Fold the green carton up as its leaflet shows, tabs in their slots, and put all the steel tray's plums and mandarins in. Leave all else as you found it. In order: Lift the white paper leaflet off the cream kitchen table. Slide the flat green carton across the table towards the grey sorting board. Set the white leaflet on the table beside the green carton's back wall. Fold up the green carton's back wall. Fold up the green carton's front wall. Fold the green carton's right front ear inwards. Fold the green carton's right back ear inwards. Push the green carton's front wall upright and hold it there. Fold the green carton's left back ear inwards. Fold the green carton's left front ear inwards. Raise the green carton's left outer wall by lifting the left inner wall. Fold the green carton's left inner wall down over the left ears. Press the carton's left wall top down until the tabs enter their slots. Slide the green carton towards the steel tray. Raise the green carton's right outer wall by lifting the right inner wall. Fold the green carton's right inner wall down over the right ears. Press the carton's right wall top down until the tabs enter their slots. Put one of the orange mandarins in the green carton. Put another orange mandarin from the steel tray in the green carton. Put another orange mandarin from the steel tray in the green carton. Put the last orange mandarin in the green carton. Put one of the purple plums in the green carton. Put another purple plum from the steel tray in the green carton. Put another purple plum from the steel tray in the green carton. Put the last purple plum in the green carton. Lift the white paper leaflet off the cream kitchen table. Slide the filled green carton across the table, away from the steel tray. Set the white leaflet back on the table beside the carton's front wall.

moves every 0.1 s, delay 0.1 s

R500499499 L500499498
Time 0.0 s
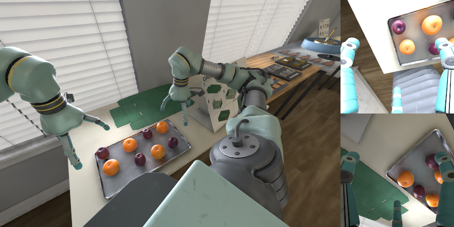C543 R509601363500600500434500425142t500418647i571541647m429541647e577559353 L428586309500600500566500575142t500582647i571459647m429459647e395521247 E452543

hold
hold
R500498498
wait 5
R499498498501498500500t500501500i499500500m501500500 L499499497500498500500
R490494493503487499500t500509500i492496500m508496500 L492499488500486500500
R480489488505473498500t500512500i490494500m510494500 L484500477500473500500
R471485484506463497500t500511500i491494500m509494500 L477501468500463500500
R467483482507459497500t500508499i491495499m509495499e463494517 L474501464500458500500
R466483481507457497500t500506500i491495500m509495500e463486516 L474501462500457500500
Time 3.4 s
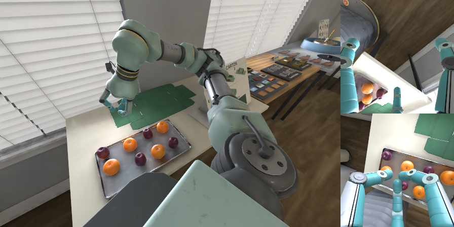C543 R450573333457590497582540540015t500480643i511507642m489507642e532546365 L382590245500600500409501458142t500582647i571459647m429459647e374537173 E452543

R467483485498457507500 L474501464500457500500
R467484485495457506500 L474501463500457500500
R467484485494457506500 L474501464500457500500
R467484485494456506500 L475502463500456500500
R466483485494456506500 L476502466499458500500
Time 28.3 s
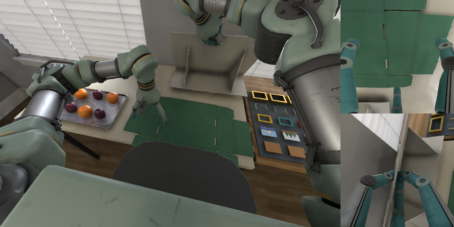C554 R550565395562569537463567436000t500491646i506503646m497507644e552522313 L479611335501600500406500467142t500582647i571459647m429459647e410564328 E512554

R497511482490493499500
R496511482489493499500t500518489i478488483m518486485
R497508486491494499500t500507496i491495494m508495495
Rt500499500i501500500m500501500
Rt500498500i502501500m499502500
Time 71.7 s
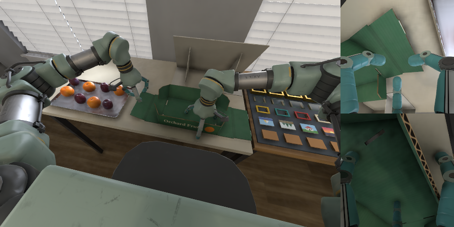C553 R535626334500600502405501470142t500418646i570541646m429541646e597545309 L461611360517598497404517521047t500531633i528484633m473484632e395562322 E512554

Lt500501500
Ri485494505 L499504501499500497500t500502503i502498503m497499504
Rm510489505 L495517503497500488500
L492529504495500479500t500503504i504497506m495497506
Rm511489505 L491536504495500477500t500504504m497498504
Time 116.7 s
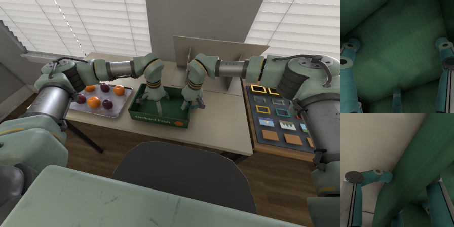C553 R522625354493600502402492518005t500483634i506504631m495504631e582548315 L482626356500600500402500520142t500583646i570459647m429459647e416563332 E512554

hold
Li491499503
L500511498
L500494498m501503501
L500474498
L501454498i492499502
L502440497i499503500m504502501
L504438492501499500500t500488503i486513503m520510505
L508446486500498500500t500499498i505503497m503500499
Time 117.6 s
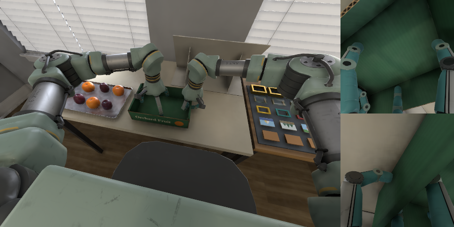C554 R522625353493600501402493518005t500483634i506504631m495504631e582547313 L481613354500600500402500520136t500576649i562460650m432462648e415553332 E512554

L513463476500497501500t500502498i505500498m499498499
L517479467500496501500t500495500i495505501m508504501
L520491461500496502500t500500499i502499498m499499498
L521496459500495502500t500492501i491506501m509505501
L521498459500495502500t500502498i508496497m492496497
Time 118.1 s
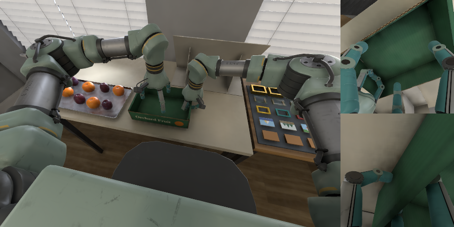C554 R522625353493600501402493518005t500483634i506504631m495504631e582547313 L487601344499600501401499515121t500571648i559466649m442466649e420548334 E512554

L521499459500495501500t500498499i502499498m498499498
L521499459500495501500t500499498
L521499459500495501500t500495499i495503498
L522499459500495501500i498501499m502501499
L523499464500496501500t500496500i497501499m503502499
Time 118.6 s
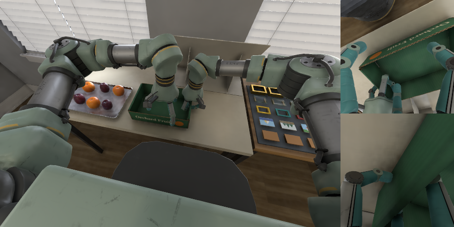C554 R522625353493600501402493518005t500483634i506504631m495504631e582547313 L496601328497600501400497508119t500566647i558466647m440465647e430551336 E512554

L524499474500497501500t500498500i496502500m503502500
L523499484m504502500
L522499493t500499500i495503500m504502500
L520499497t500493500i496503500m504502500
L519499500t500498500i496503500m504502500
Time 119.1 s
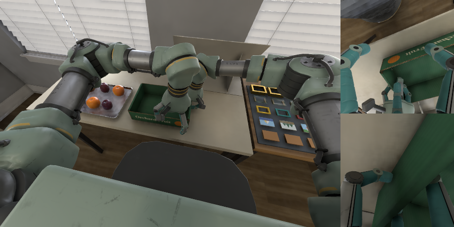C554 R522625353493600501402492518005t500483634i506504631m495504631e582547313 L505601320496600501400496505109t500563647i553469647m445468647e442552338 E512554

L518499501t500492500i496503500m504503500
L518499501t500499500i495502500m504502500
L515499501t500499500i496502500m504503500
L510499501t500499500m504502500
L505499500t500498500m504502500
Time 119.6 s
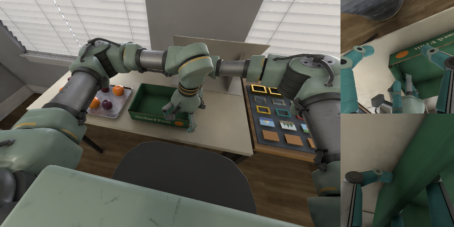C554 R522625353493600501402492518005t500483634i506504631m495504631e582547313 L511601320496600501400496505098t500558647i548472647m450471647e447551338 E512554

Lt500497500
Lt500494500i491505500m509505500
Lt500499500i500501500m501500500
Rt500516488i483490484m517489484 Lt500496500i494504500m506504500
Rt500514490i485491487m514491487 L501506500t500499500i503499500m498499500
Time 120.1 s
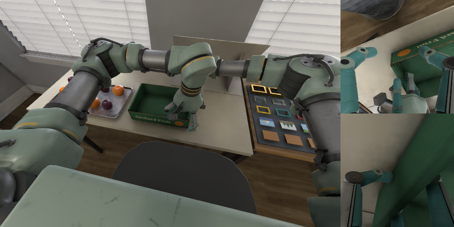C554 R522625353493600501402492518005t500483634i506504631m495504631e582547313 L513601321496600501400496505085t500553647i543475647m457475647e448551338 E512554

Rt500513491i487492489m513492489 L502515501500499500500
Rt500512491i488492490m512492490 L501521500i503498500
Rt500511492i488493491m511493491 L499521498
Ri489493492m510493492 L497519497
Rt500510493 L495520496
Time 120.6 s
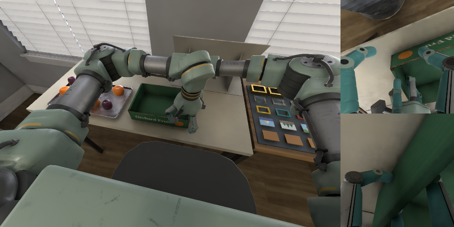C554 R522625353493600501402492518005t500483634i506504631m495504631e582547313 L513606321497600502400496504087t500552647i545474647m456475646e448555338 E512554

Ri490494492 L494519496
Rm510493492 L495517496
Rt500509494 L496515497m500499504
hold
Rm509493492 Lm501499505
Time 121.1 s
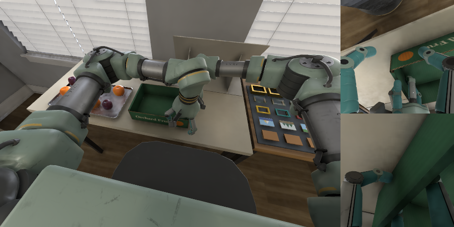C553 R522626354493600501402493518005t500483633i506504632m495504632e582548314 L513608321499600506400499504088t500552647i545474647m454474643e447557339 E512554

Lm501498506
hold
Rt500504497i495497496m505496496 L497504497m501498506
Rt500500501i499500500m501500500 L497487496
R500493499t500498500i501501500m499501500e498493500 L494470496e504492500
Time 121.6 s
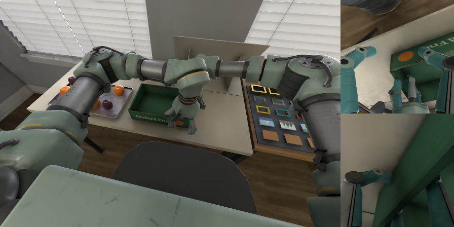C553 R522626354493600501402493518005t500483633i506504632m495504632e582548314 L513608321500600506400499504088t500552647i545474647m454474646e447557339 E512554

R500484499t500497500i502502500m498502500 L490455498495501503500e497471502
R499470499t500496499i503502499m497502499 L475452504497503502500m501501499
R498456498t500493500i510505500m490505500 L453464514499505500500m500502497
R502446496t500487501i517509500m483509500 L434479524499508500500
R509442492500499499500t500488503i518509501m482509501 L423489531499509499500
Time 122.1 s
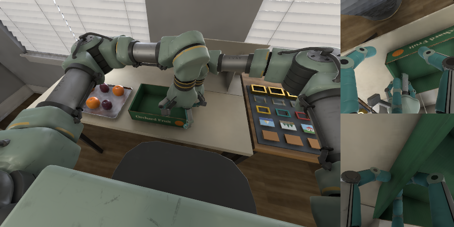C554 R522618353492600501402492518015t500478633i510507632m491507632e582542313 L505594321496600501400496507088t500552647i545474647m455473649e441547338 E512554

R523449483500498499500t500494499 L420494533499509499500
R540463471500497499500 L419496533500509499500
R554478461499497499500 L420496533500509500500
R562486456499496499500 L420495533500510500500
R564490455499496498500 L421495534500510500500
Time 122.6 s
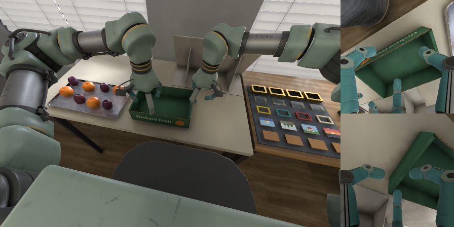C554 R535600344494600501401494515048t500468632i528516633m473516633e599529303 L471592336498600501402498520088t500552647i545474647m455474647e401542325 E512554

R564491455499496498500 L420496533500510499500
R563492455499496498500 L419496533500510499500
R563492455499496498500e551492448 L419496533500510499500
R564492454500496498500 L433496528500508500500
R564491454500496498500 L457497517
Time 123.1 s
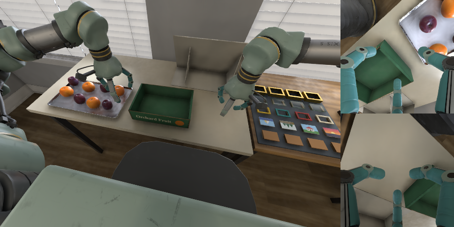C554 R561597327496600501401496510048t500468632i528516633m473516633e622525284 L438590350500600500406500533088t500552647i545474647m455474647e380541308 E512554

R564491454499496498500
R564492455499496498500
R564492455499496498500
R563492455
R552492462500497498500
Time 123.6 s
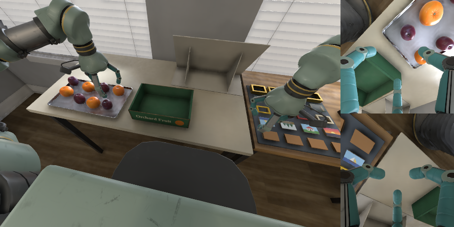C554 R587594310498600501400498504048t500468632i528516633m473516633e638527257 L430590353500600500407500536088t500552647i545474647m455474647e379540306 E512554

R532495475 L500499499
R515497488
hold
hold
hold
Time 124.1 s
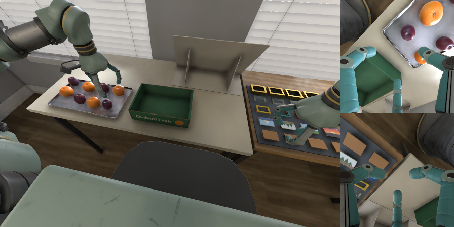C553 R598592302500600501400500502048t500468632i528516633m473516633e641529247 L431590353500600500407500536088t500552647i545474647m455474647e379540306 E512554

hold
hold
R500499498
R501499498 L500498499
hold
R501499498
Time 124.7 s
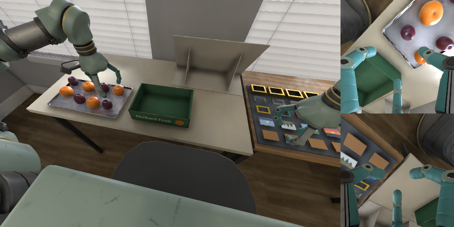C553 R598592302500600500400500502048t500468632i528516633m473516633e642529247 L431590353500600500407500536088t500552647i545474647m455474647e379540306 E512554

hold
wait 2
Lt500501500i501499500m499499500
Lt500508502i507496502m493496502
Lt500517502i515491502m487492502
Lt500523501i518489501m479488500
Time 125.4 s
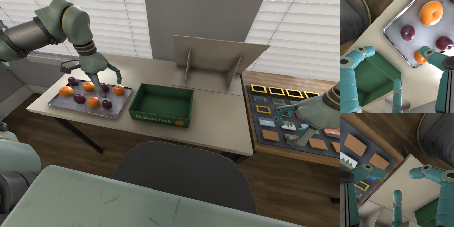C553 R598593302500600500400500502048t500468632i528516633m473516633e642529246 L431590353500600500407500536103t500560648i552470648m448470648e379540306 E512554

Lt500519499i518489498m481489498
Lt500514498i513493498m487492498
hold
Lt500503499
Lt500502500
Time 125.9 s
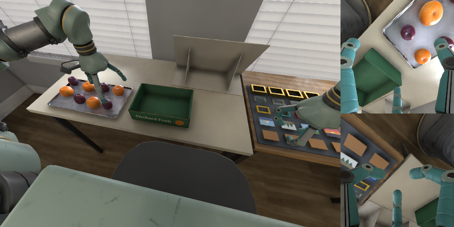C553 R598593302500600500400500502048t500468632i528516633m473516633e642529246 L431590353500600500407500536142t500581647i571459647m429459647e379540306 E512554

Lt500501500 E507499
E529498
E558496
E582494
E586494
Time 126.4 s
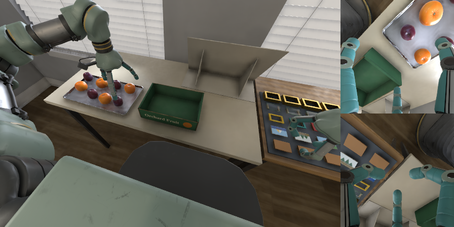C553 R609593282500600500402500520048t500468632i528516633m473516633e642529220 L454590364500600500415500553142t500582647i571459647m429459647e395540328 E522553

E566495
hold
hold
hold
hold
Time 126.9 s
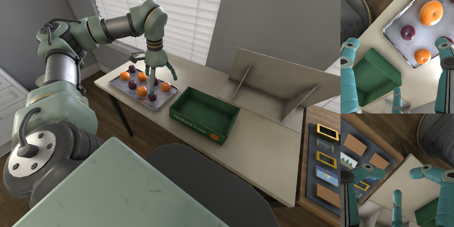C552 R618593256500600500409500542048t500468632i528516633m473516633e635530188 L485590370500600500429500570142t500582647i571459647m429459647e419541349 E535552

hold
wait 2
B503504497
B511514491
B521526484
R498498505499500500500 B529536479
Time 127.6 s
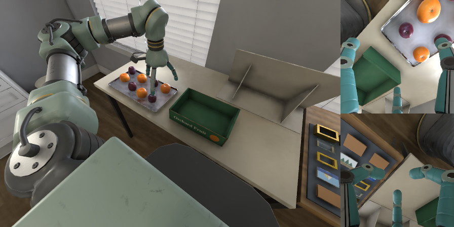C551 R618593257500600501409499542048t500468632i528516633m473516633e635530189 L485589371500600501429499571142t500582647i571459647m429459647e418541349 E536552

R497498506 B532539477
B529536478
B521526483
B510513491
hold
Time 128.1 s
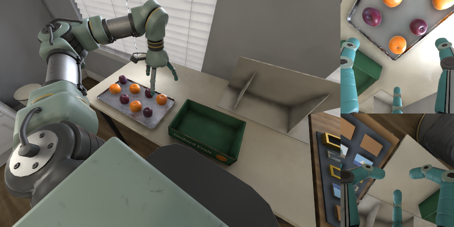C552 R618593255500600499409500542048t500468632i528516633m473516633e636530184 L486591369500600499429501571142t500582647i571459647m429459647e420540346 E536552

hold
hold
hold
hold
hold
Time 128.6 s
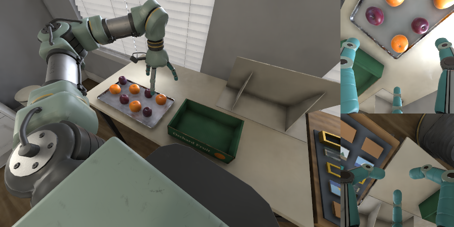C552 R618593256500600500409500542048t500468632i528516633m473516633e635530188 L485590371500600500429500571142t500582647i571459647m429459647e419541349 E536552

hold
hold
hold
hold
hold
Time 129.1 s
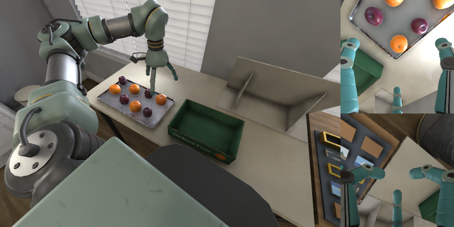C552 R618593256500600500409500542048t500468632i528516633m473516633e635530188 L485590370500600500429500571142t500582647i571459647m429459647e419541349 E536552

hold
hold
L500503499500502500500t500493500i494503500m506503500
L500507500500504500500t500488500i489506500m510506500
L500511501500505500500
L500512502500506500500t500491499i491505499m509505499
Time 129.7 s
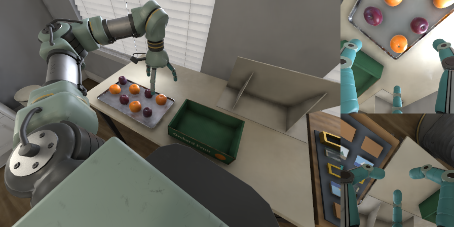C552 R618593256500600500409500542048t500468632i528516633m473516633e635530188 L485592371500600500431500572130t500573647i563464647m437463647e419542349 E536552

L500512502500506500500t500494499i491505499m509505499
L501512501500506500500t500494500i490505500m509506500
L501511501500506499500t500494500i490506500m510506500
L501512501500506499500t500493500i489506500m511506500
L500512501500506500500t500492500i491505500m510505500
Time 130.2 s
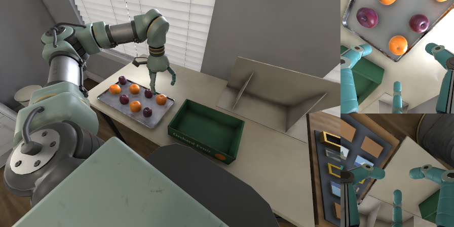C552 R618593256500600500409500542048t500468632i528516633m473516633e635530188 L486596371500600500437500577106t500564647i551470647m448470647e419543349 E536552

L500511502501506500500t500492500i496503500m504502500
L500508501t500492500i497502500m503502500
Lt500492500
L500501499500501500500t500496500i488506499m511507499
Lt500499500i499500500m501501500
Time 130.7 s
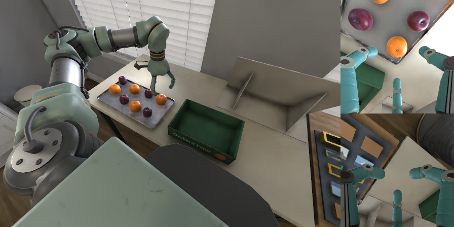C552 R618593256500600500409500542048t500468632i528516633m473516633e635530188 L486601372500600500442500581084t500552647i542476647m457475647e419545349 E536552

Lt500493499i494504499m507504499
Lt500498500i505497500m496497500
L500508499t500501500i505497500m495497500
L501527500
L501542500
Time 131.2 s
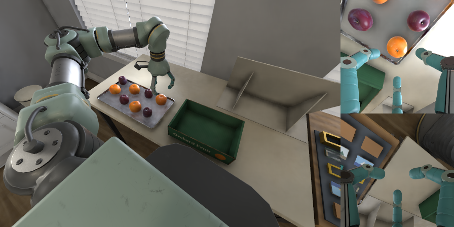C552 R618593256500600500409500542048t500468632i528516633m473516633e635530188 L486601372500600500442500582077t500548646i540477646m460477646e420545349 E536552

L501550500
L500547499t500497500i496502500m504502500
L500541499t500493499i492505499m509505499
L500530498t500495500i496503500m504503500
L500517499t500495500i496503500m504503500
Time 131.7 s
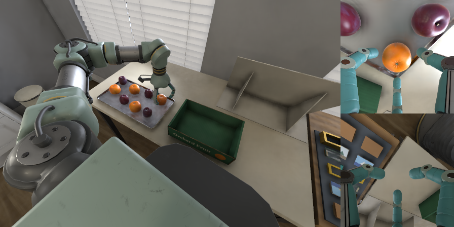C552 R618593256500600500409500542048t500468632i528516633m473516633e635530188 L487621372500600500442500582073t500546646i538478646m462478646e420555350 E536552

Lt500496501i496502501m504502501
Lt500495500
Lt500495500i496502500m504502500
Lt500495500i496503500m504503500
Lt500495500i496503500m504503500
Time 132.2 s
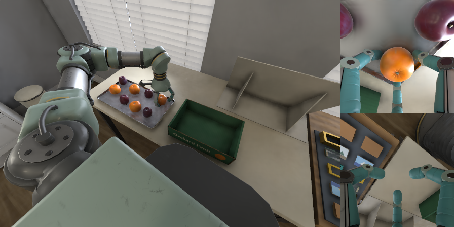C552 R618593256500600500409500542048t500468632i528516633m473516633e635530188 L487624372500600500442500582062t500540646i534480647m467480647e421556350 E536552

Lt500501500i500501500m504503500
Lt500501500i501500500m504502500
Lm505502500
Lm502500500
Lt500496499i494503498m504502498
Lt500492498i489506497m509505497
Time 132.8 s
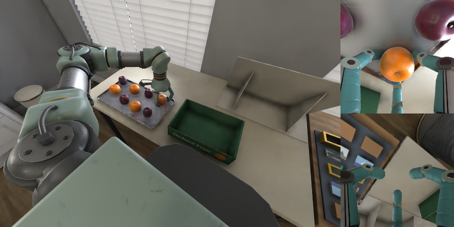C552 R618593256500600500409500542048t500468632i528516633m473516633e635530188 L487624372500600500442500582058t500539647i534481647m472484647e421556350 E536552

Lt500489497i485508496m512507495
L499489499
L499472499m512506496
L500451499i488507497
L500435499
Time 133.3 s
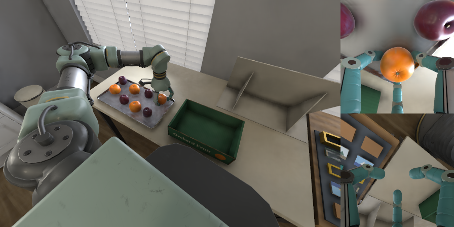C552 R618593256500600500409500542048t500468632i528516633m473516633e635530188 L487620372500600500442500582053t500537646i531482646m473485646e420553350 E536552

L500438499
L499458498
L499479498
hold
hold
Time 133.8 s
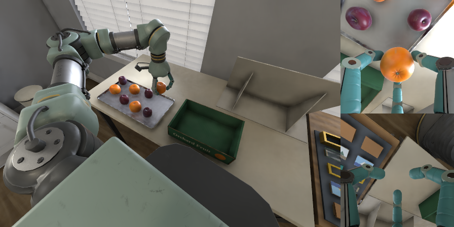C552 R618593256500600500409500542048t500468632i528516633m473516633e635530188 L487602372500600500442500582053t500537646i532482646m473485646e420546350 E536552

hold
hold
hold
L500499500
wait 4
L522497482501500496500
